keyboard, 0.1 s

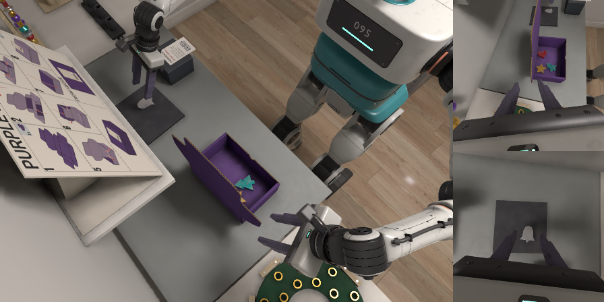R -279 866 621, -28 94 -21, -61 0 79, 62. L 100 750 141, -46 84 29, 51 -2 86, 50. Base. Camera 1767, 0 91 41, 100 0 0

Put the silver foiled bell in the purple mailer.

R> a2 f14 s2 x3
